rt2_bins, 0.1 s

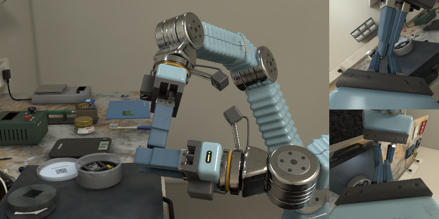R 558 -249 952, 63 32 -70, 47 57 68, 3. L 582 -252 926, 45 -89 0, -63 -32 -71, 24. Camera 968 149 1181, -70 -65 -29, -68 73 -1

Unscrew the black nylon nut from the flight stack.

0 129 128 130 149 141 103 205 128 128 128 128 128 128 220
